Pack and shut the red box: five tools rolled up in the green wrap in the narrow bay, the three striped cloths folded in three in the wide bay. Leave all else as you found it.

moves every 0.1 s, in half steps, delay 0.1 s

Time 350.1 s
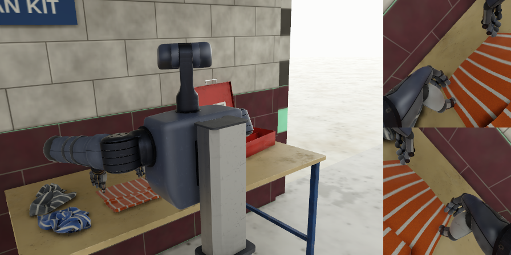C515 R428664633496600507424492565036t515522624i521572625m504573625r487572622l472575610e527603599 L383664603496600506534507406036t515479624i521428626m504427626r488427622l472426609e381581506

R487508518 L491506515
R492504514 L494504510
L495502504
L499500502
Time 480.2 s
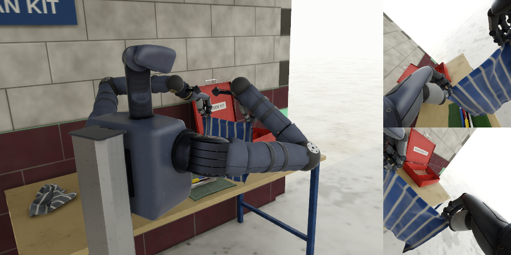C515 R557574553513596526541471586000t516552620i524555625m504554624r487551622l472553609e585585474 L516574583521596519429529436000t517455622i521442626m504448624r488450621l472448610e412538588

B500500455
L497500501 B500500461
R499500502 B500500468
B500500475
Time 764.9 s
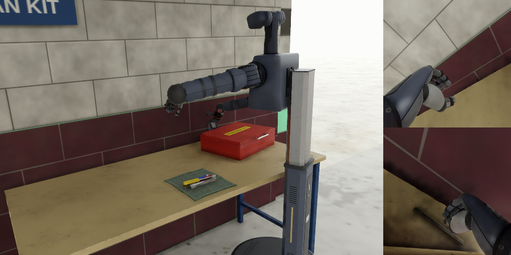C515 R533658807506599490449512585000t516547620i521557624m504553623r488556621l472559609e615585761 L471592698477592531555539426030t515476624i521430625m504430626r487431622l473428609e483548585

Ri500501501m500501501
Ri500499500
hold
hold
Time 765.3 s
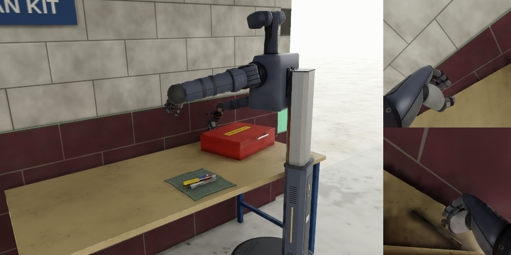C515 R533657807506599489449512585004t515538624i521557626m504556625r487556622l472559609e615585761 L471592698477592531556539426030t515476624i521430625m504430626r487431622l473428609e483548585

hold
hold
hold
hold
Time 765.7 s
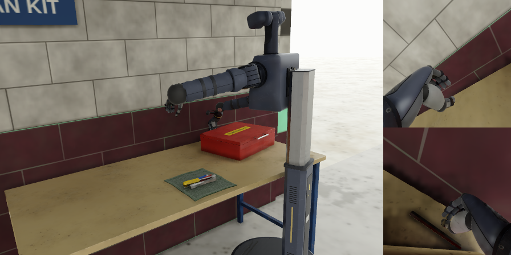C515 R533657807506599489449512585003t515538624i521556625m504556625r487556622l472559609e615585761 L471592698477592531555539426030t515476624i521430625m504430626r487431622l473428609e483548585

hold
R501480498
R501458498
R502440501
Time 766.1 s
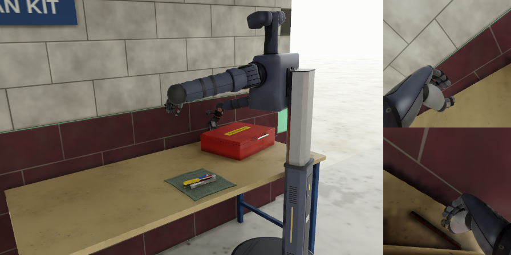C515 R533656807506599489449512585003t515538624i521556625m504556625r487556622l472559609e616585762 L471592698477592531556539426030t515476624i521430625m504430626r487431622l473428609e483548585

R501432498
R508434491497498498500
R515444479495494497500
R526458464492486493500
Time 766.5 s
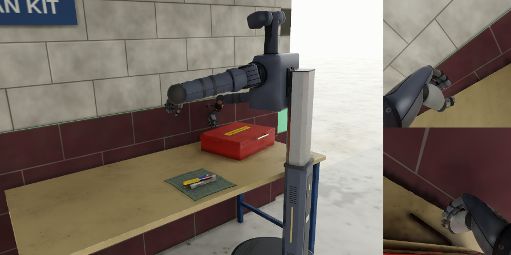C515 R534642806507599489449513585003t515538624i521556625m504556625r487556622l472559609e620581765 L471592698477592531555539426030t515476624i521430625m504430626r487431622l473428609e483548585

R536472451487482490500
R542478446486480489500
R543480444486480489500
R538482448486482489500e531482511
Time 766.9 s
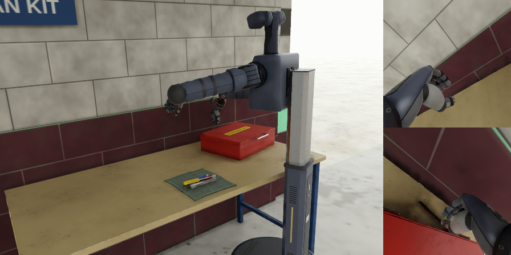C515 R541635797514598483440522577003t515538624i521556625m504556625r487556622l472559609e628578768 L471592698477592531555539426030t515476624i521430625m504430626r487431622l473428609e483548585

R532486454487484490500
R524490468491488492500
R516494477494492494500
R509496489
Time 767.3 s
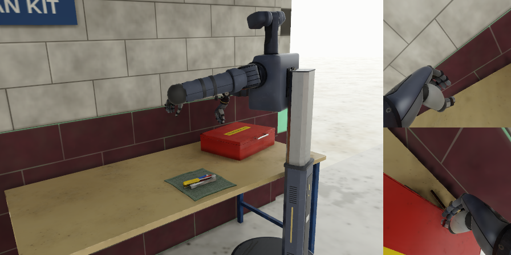C515 R549631787523595477433533567003t515538624i521556625m504556625r487556622l472559609e634575769 L471592698477592531555539426030t515476624i521430625m504430626r487431622l473428609e483548585

R503498495498498499500
R500500500
hold
hold
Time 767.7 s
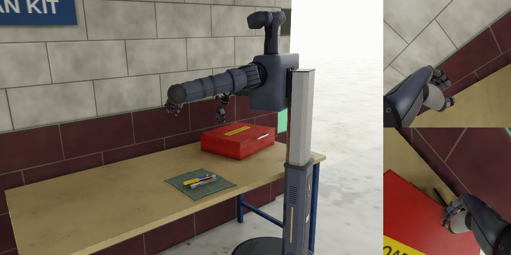C515 R550631785525594476432534565003t515538624i521556625m504556625r487556622l472559609e635575769 L471592698477592531555539426030t515476624i521430625m504430626r487431622l473428609e483548585

hold
Rt500499501i500502501
Rt499488502i499514503m501494494r501497497l501499500
Rt500471503i498532503m502485475r502484483l504489494
Rt500460499i495541498m502486459r503482463l508479477
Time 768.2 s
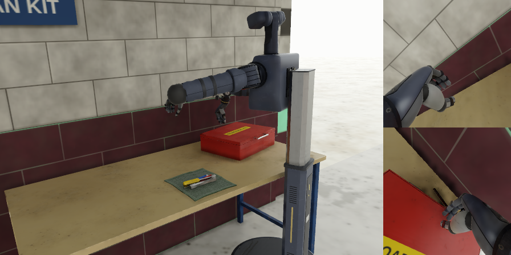C515 R550631785525594476432534565013t514530626i521566628m505551621r488553619l473558609e634575769 L471592698477592531555539426030t515476624i521430625m504430626r487431622l473428609e483548585

Rt501464496i495533495m501496461r500490454l506482461
Rm500503480r501499468l501494464
Rt500490497m500502493r500503488l499502479
Rm500501496r500500497l500501493
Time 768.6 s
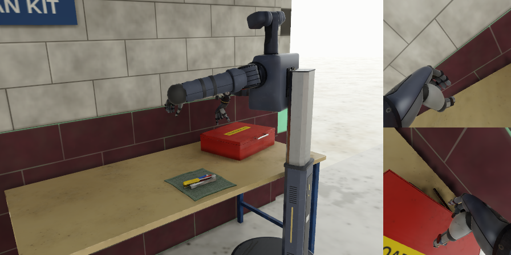C515 R550631785525594476432534565068t515490624i516604624m506543578r490539570l479538566e634575769 L471592698477592531555539426030t515476624i521430625m504430626r487431622l473428609e483548585

Rm500501497r500500498l501500498
Rt500499500l500500498
Rr500500498l500500498
Rr500501499l500500498
